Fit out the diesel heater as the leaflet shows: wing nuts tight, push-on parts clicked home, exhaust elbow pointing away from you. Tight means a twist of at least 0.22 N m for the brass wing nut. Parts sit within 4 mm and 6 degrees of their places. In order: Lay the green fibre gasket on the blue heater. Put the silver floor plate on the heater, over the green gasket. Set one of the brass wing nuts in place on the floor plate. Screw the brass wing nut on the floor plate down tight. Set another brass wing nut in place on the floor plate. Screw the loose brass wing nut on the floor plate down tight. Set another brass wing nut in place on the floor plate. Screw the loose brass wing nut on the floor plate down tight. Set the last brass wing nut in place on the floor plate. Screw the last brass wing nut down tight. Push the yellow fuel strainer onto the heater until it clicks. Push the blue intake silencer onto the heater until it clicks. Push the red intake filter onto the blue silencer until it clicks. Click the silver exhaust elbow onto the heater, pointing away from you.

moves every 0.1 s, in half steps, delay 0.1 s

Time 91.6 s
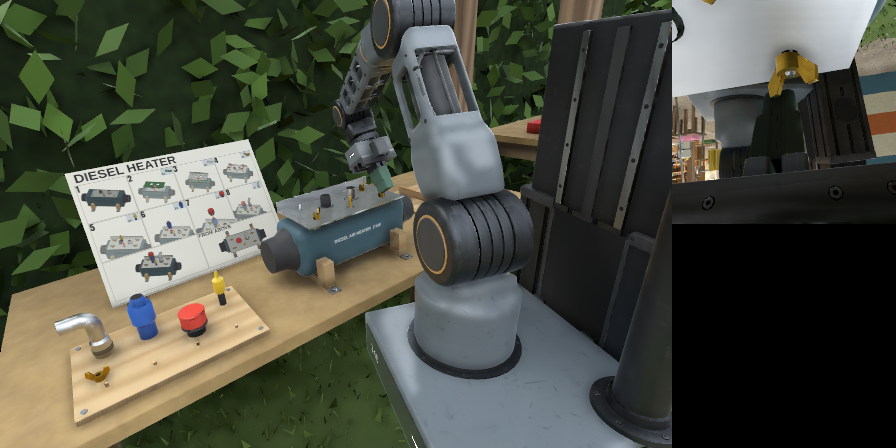C524 R519568449533582453582500558000e525490400

R477502523
R491502534
R501502542
R513502538
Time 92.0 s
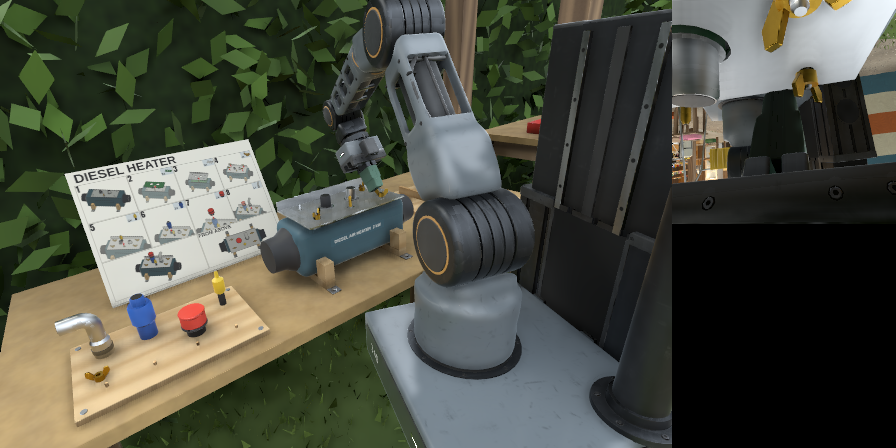C524 R516569455533582453582500558000e523494405

R525500525
R539500517
R546502509
R538502493
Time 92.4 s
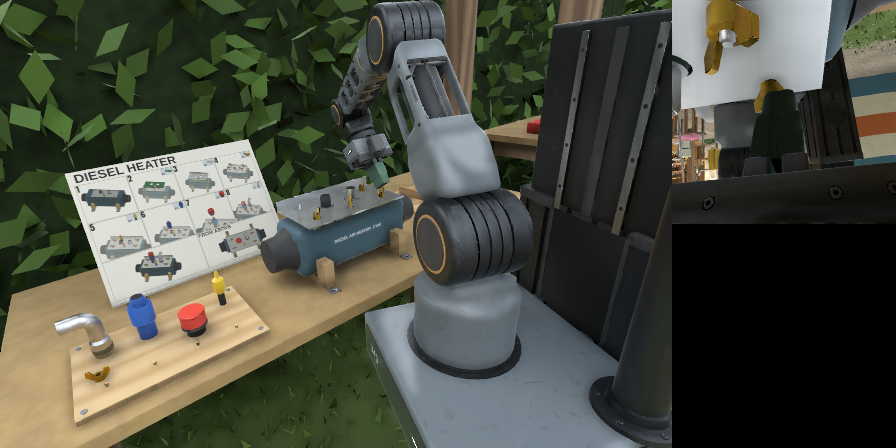C524 R523569459533582453582500558000e525495407

R523502479
R513502464
R505502454
R489502458
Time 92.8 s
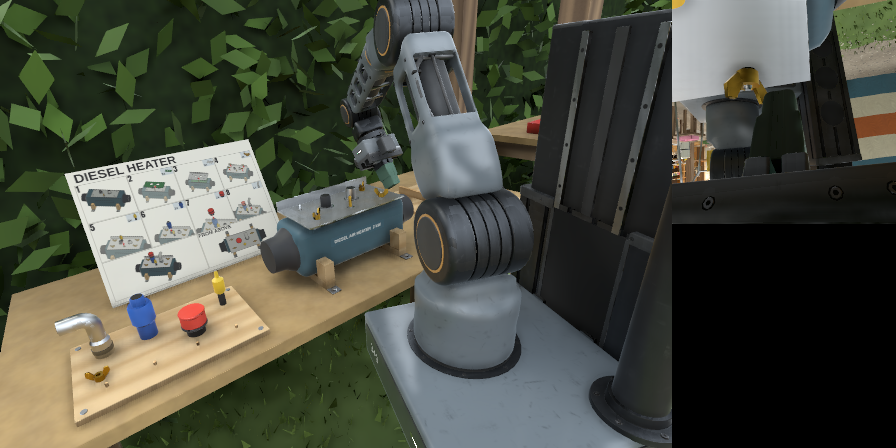C524 R526569453533582453582500558000e527491402

R473500473
R460500485
R456500495
R462500509
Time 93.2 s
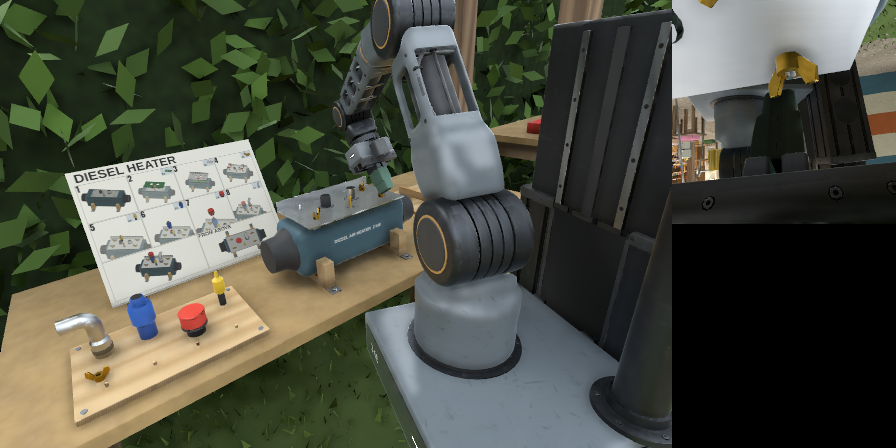C524 R519569449533582453582500558000e525490400

R477502523
R489502534
R499502542
R515502538
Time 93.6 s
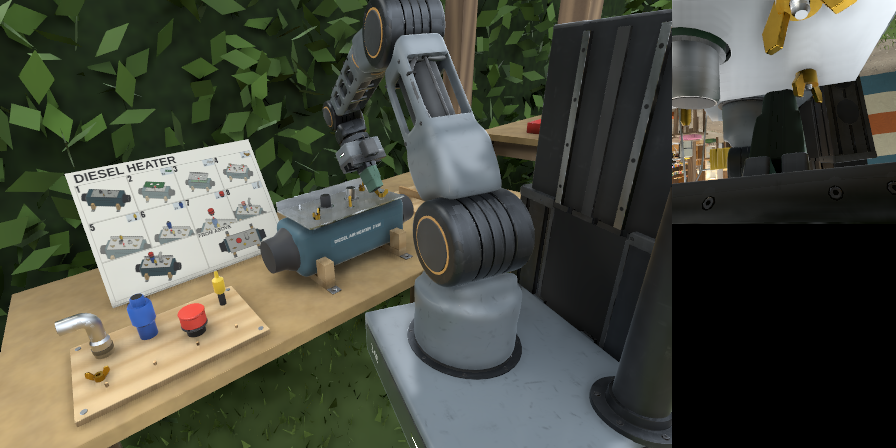C524 R516569455533582453582500558000e523494405

R527500525
R538500515
R544502509
R538502495
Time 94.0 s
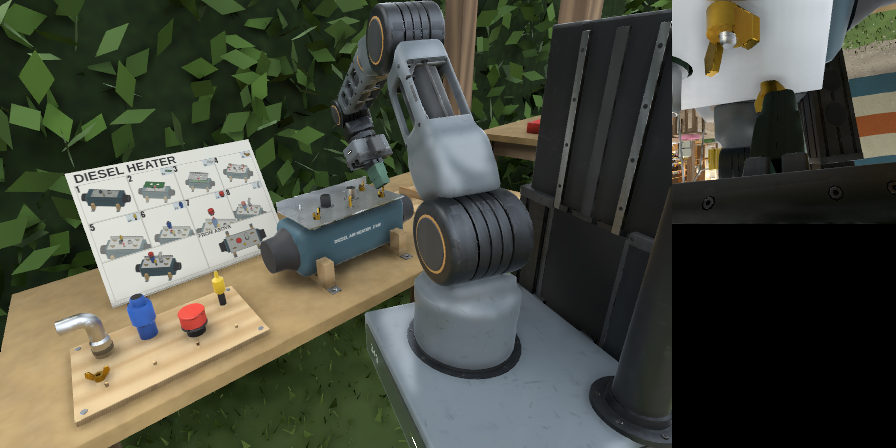C524 R523569459533582453582500558000e525495407

R525502481
R513502464
R505504454
R489504458
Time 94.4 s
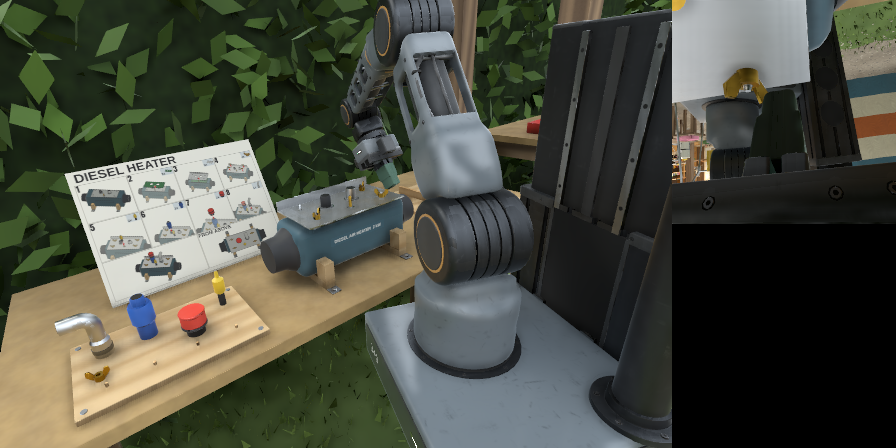C524 R526569453533582453582500558000e527491403

R473500473
R459498483
R456500493
R462502509
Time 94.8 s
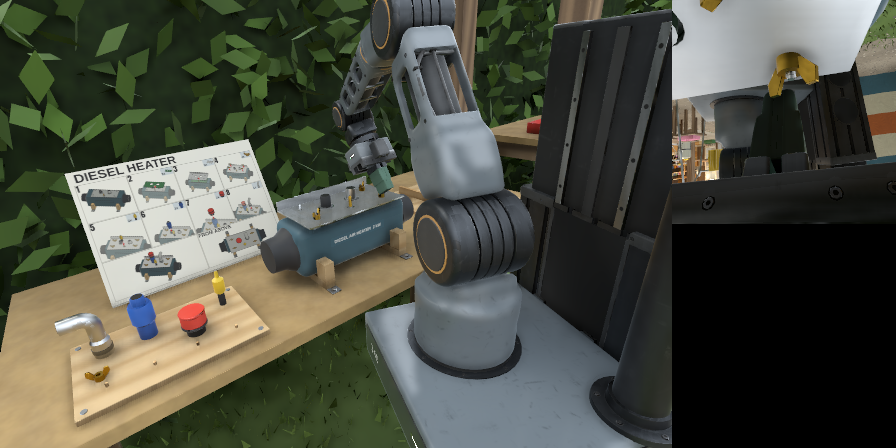C524 R519569449533582453582500558000e525490401

R477502525
R491502536
R499500540
R503490528
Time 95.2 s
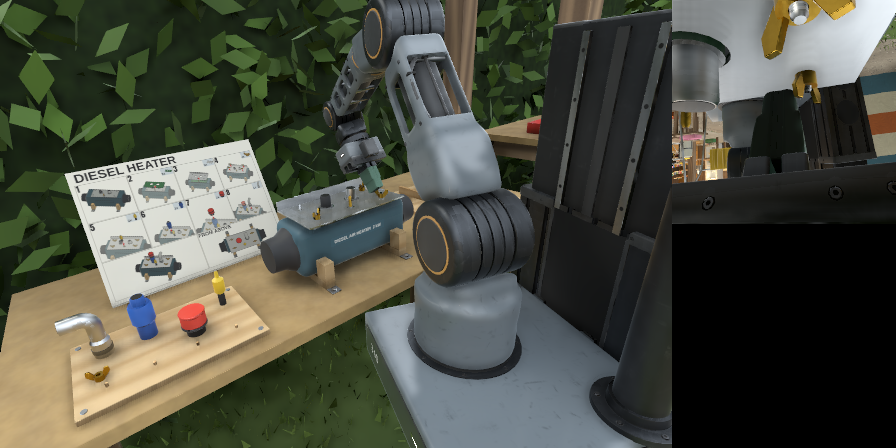C524 R516569455533582453582500558000e523494405

R502482512502500502514
R504488502518500511500
R506502500535502523500
R510508498545504531500
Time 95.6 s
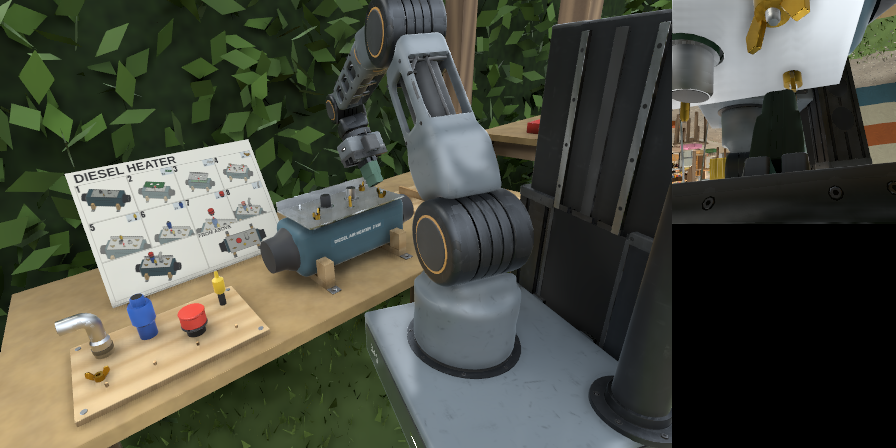C524 R517567457526589463582499557000e526490400

R510508500549504535500
R510506500549504535500
R508504500543504529500
R504502502527502517500
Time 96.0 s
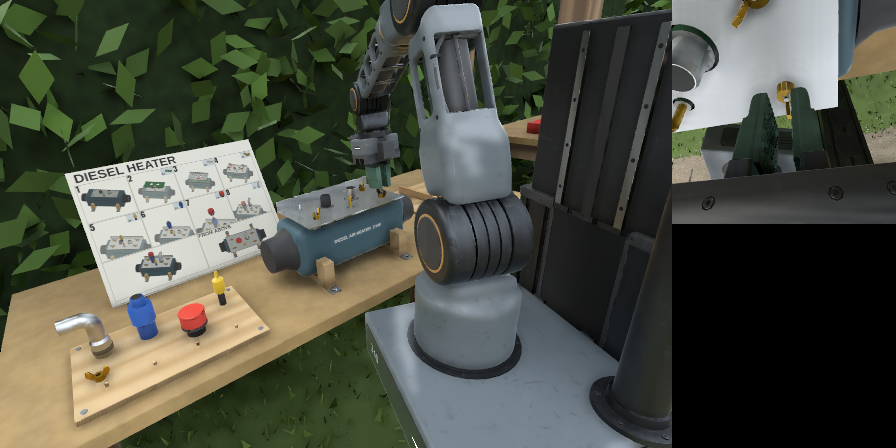C524 R519569457503600496584500555014e532482385

hold
hold
hold
R500506498
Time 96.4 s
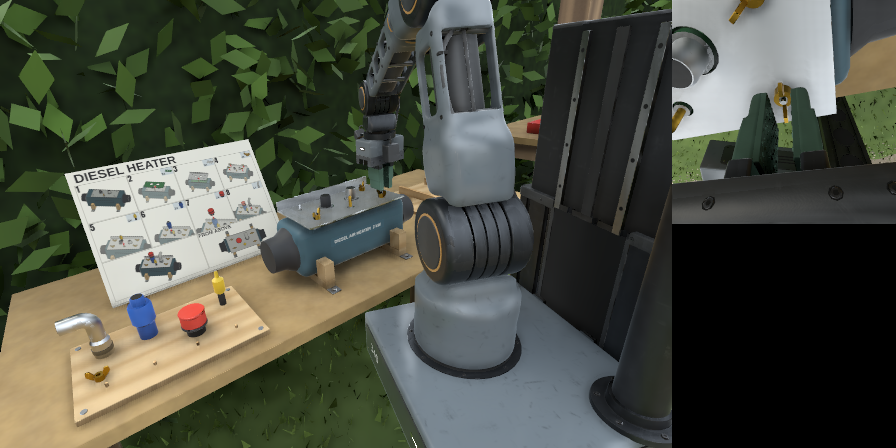C524 R519569457500600500584500555014e533481383

R498514498500502500496
R498516500500506500500
R500512500500512500500
R500506500500530500500
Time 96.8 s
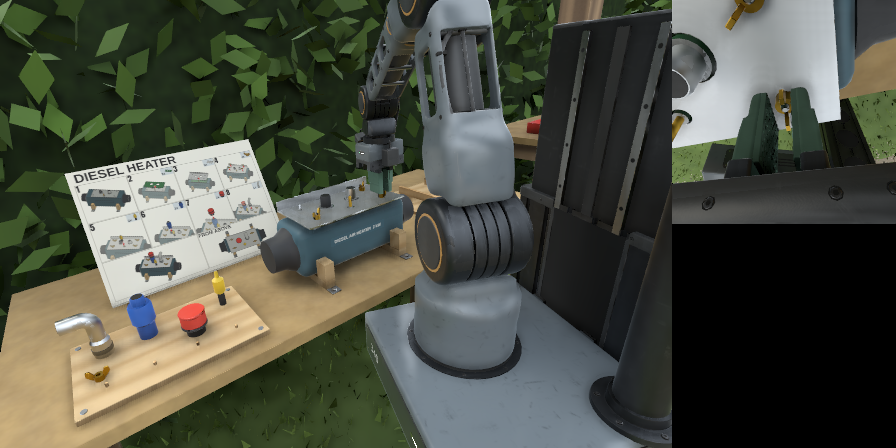C524 R519572457500600500586500551014e533481384

R500502500500552500500
R500500500500562500500
R500500500500564500500
R500500498500562500497
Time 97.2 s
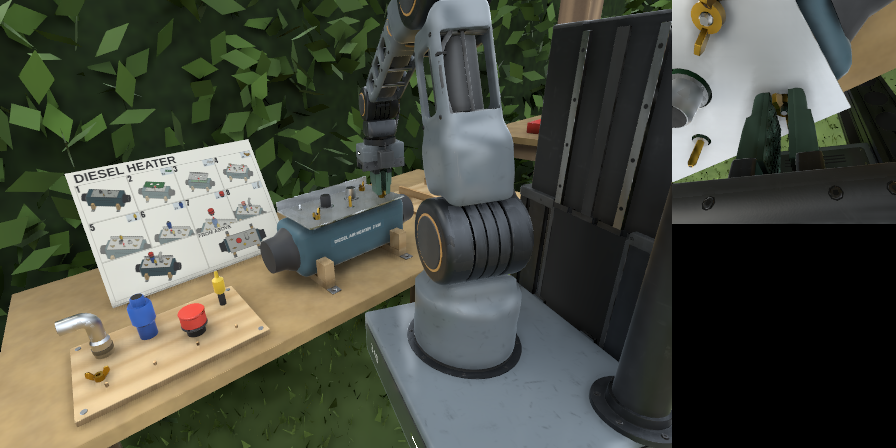C524 R519572457500600500599500512010e533481384

R500500498500562500500
R500500500500560500504
R500500500500560500500
R500500500500560500500
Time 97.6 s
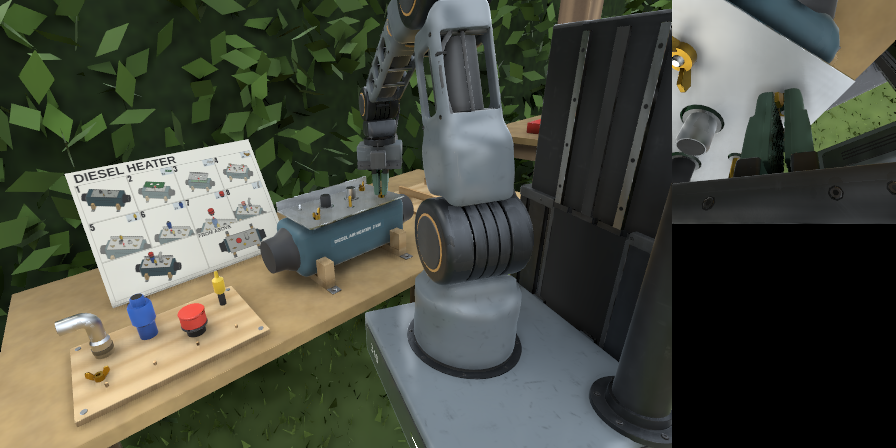C524 R519572457500600500595500469007e533481384

R500500500500558500500
R500500500500546500500
R500500500500532500500
R500500500500524500500
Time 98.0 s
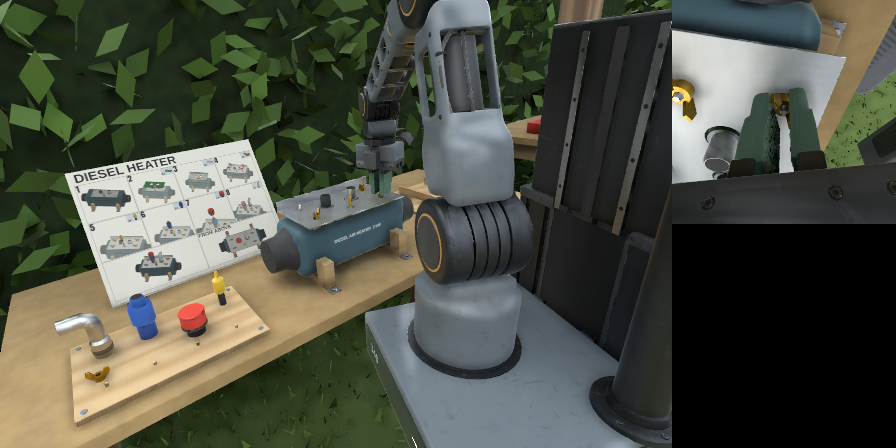C524 R519572457500600500580500440012e533481384

R500500500500492500500
hold
hold
hold
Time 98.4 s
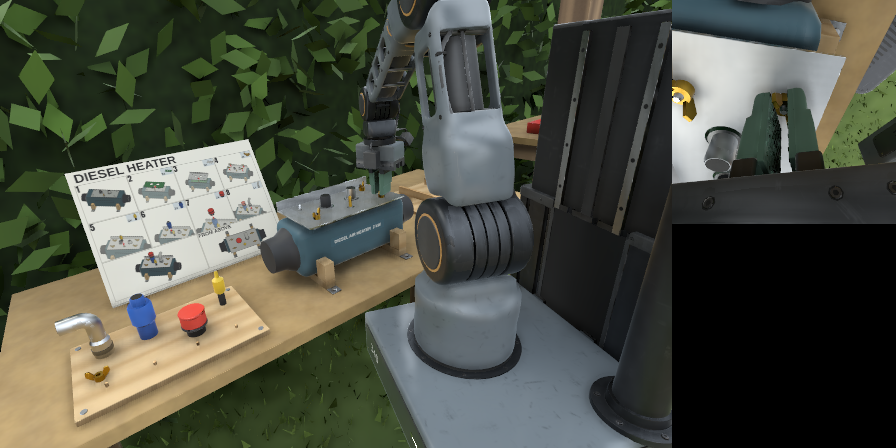C524 R519572457500600500582500443010e533481384

hold
R500500500500488500515
R500498500500476500500
R500492500500482500500
R498482498500492500500
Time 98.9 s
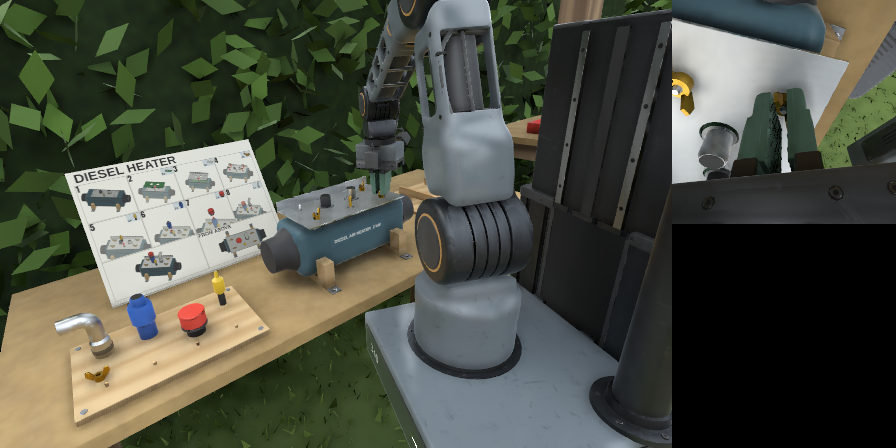C524 R519571457500600500588500453013e533481384

R492464494500492500500
R484452488500488500500
R467454473500482500500
R449466458500476500500
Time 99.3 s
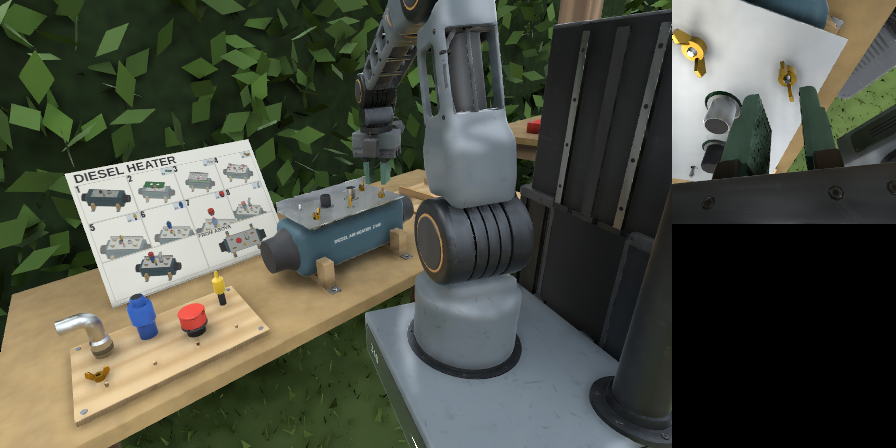C524 R515563454500600500592500461025e533480378

R428484442500470500500
R416498433500464500512
R408508427498462500500
R404514423498462500500
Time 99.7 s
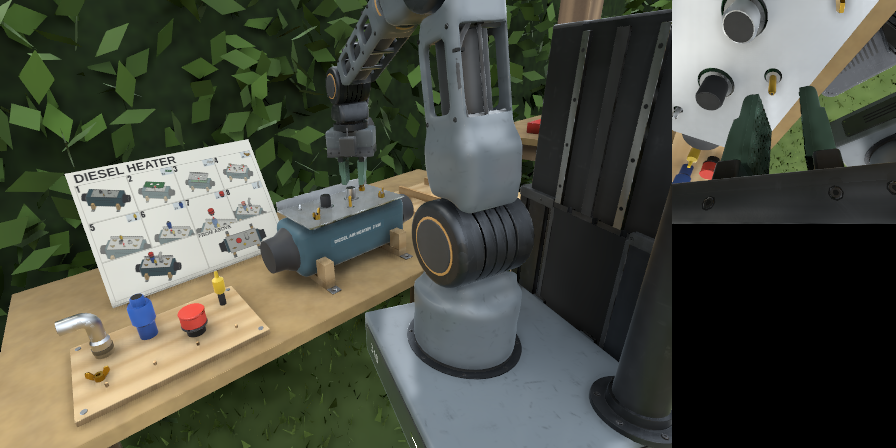C524 R498561440501600500599499484025e532478370

R402516421500460500500
R400516421500460502500
R400518421498460502500
R400518421498460502500
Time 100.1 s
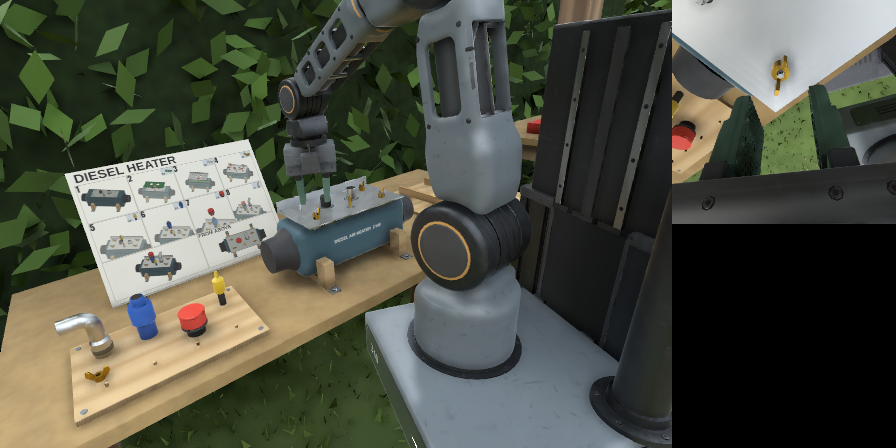C524 R478565424501600500599499513037e529478368

R400518421500460502500
R402518421500462500500
R402518421498462500500
R400518423498460502500
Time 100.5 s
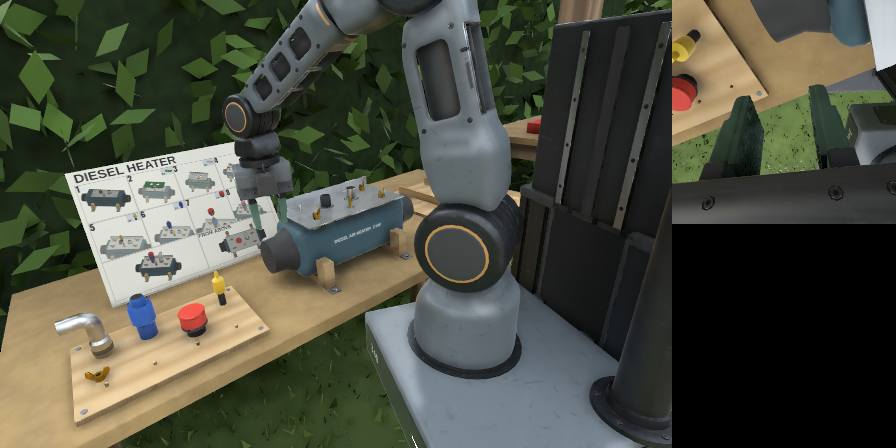C524 R457568407501600501591499541037e521480369

R400518423498460502500
R400518421500460502500
R400518421500460502500
R400518421498460500500
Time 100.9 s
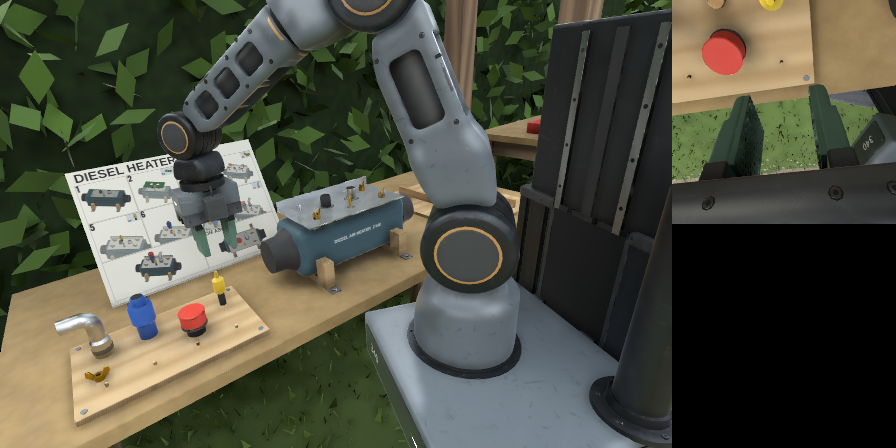C524 R436572391500600501576499565037e508484369

R400518421498460500500
R400520421498460502500
R400524423500462502500
R402532425500462500500
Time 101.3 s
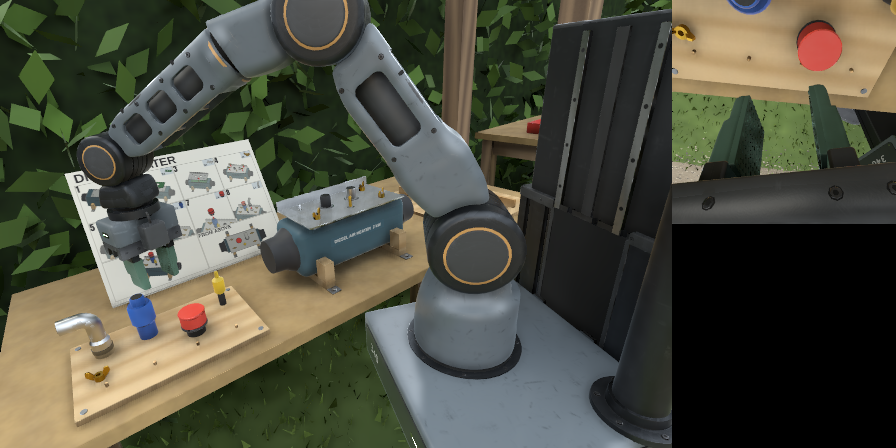C524 R415575375500600500554500584037e492492365

R412546431500462500500
R424558442498464502500
R445564460498468502500
R465562473500476502500
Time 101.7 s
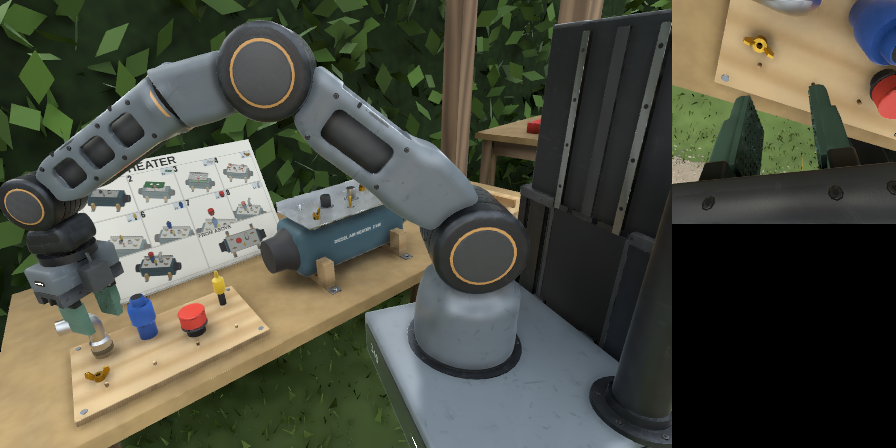C524 R399586362501600500530500595037e478505361

R482546487500484502500
R492528496500490502500
R498514500
hold
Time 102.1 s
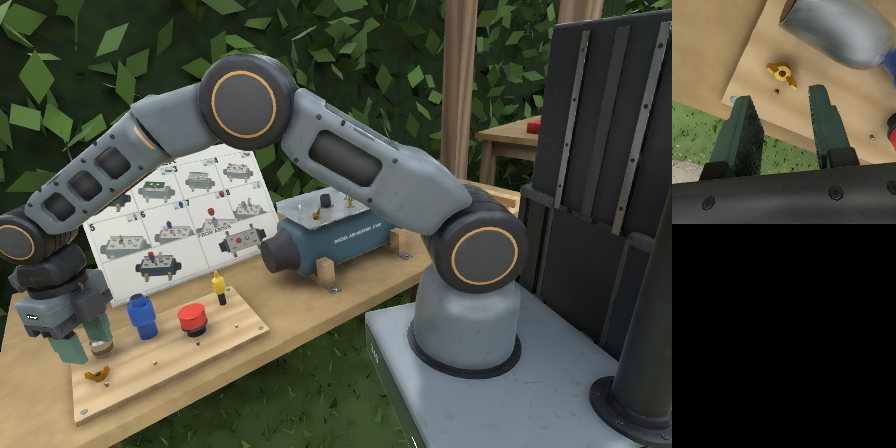C524 R397593360500600500522500597037e474509360

hold
hold
R500506500
R502516500498502498500
R502530498498504498500
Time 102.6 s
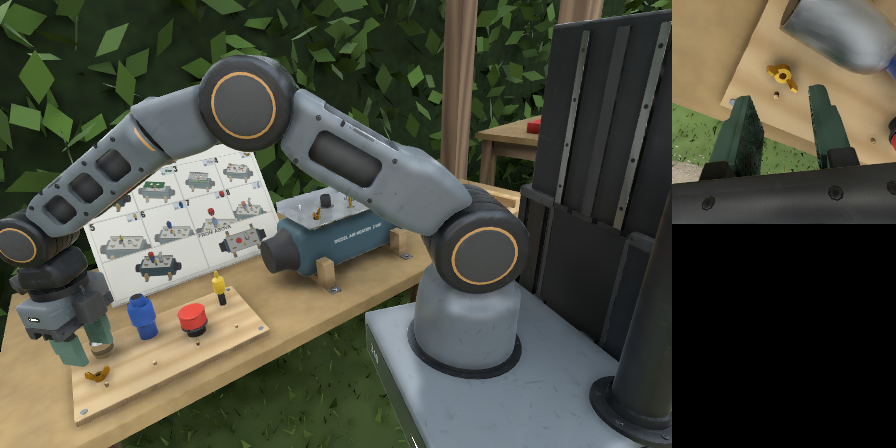C524 R397595360500600500523500597037e474510360

R502538498500506500500
R502540498
R502534500
R500524500
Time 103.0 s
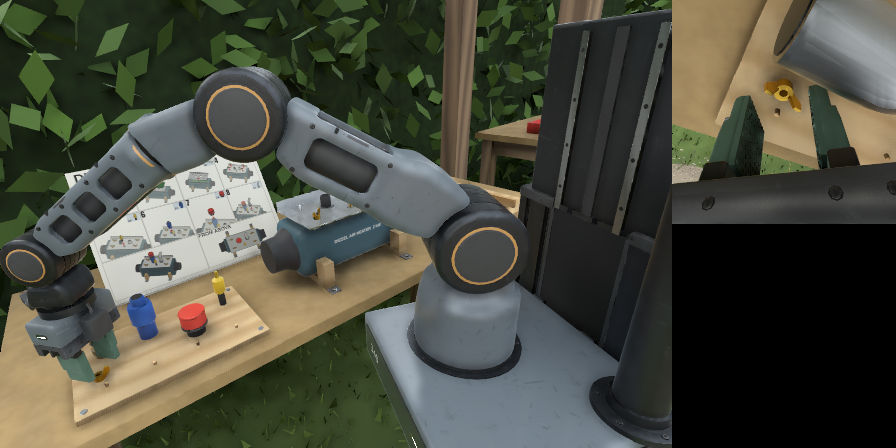C524 R397603360500600500525500597037e472513360

R500514500
hold
hold
R500500500500500500463
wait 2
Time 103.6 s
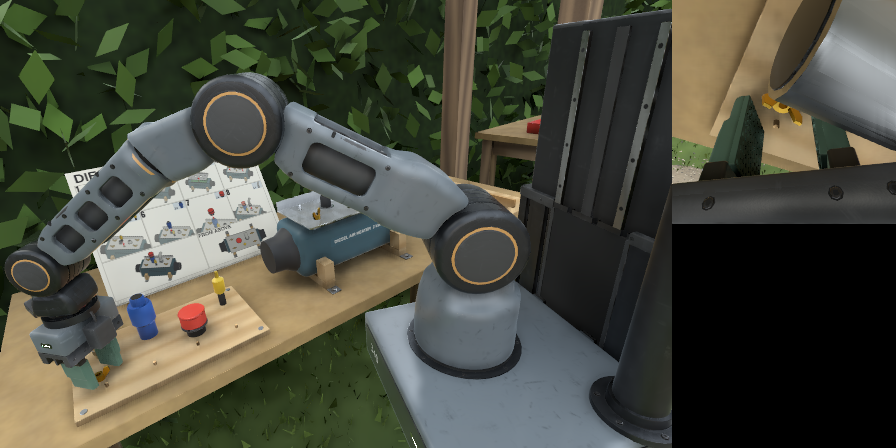C524 R398604360500600500525500597037e471514360

hold
hold
hold
hold
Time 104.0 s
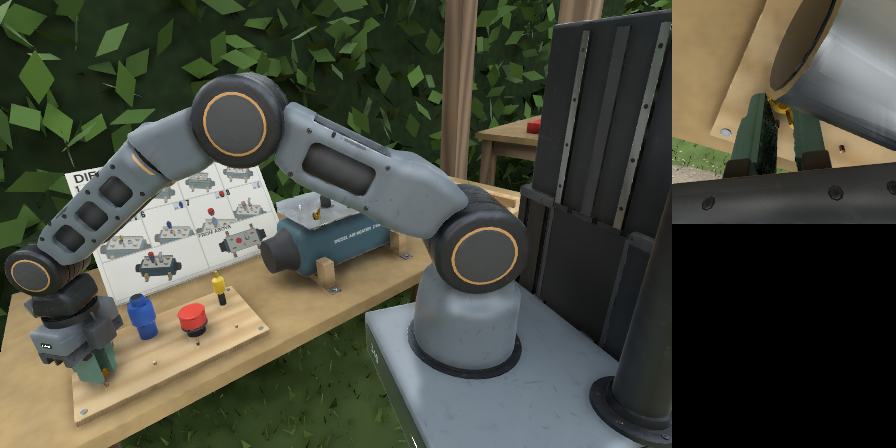C524 R397604360500600500525500597007e471514360

hold
hold
hold
R500490502500498500500
R502478502500496500500
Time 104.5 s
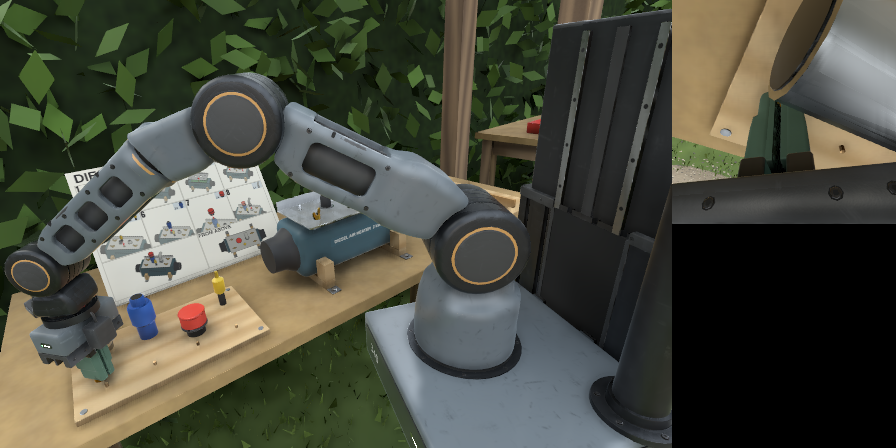C524 R398604360500600500525500597002e472513360

R506454508500490500500
R515436518500482500500
R531424537500474500500
R548424557500466498500
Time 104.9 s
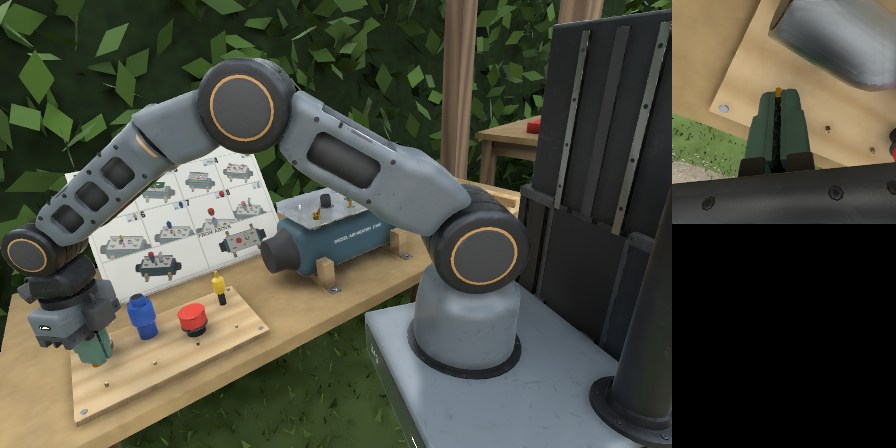C524 R400594363500600500515500599002e477506361

R562434574500462500500
R575446588500460500500
R583458594500458498500
R583464598500458498500
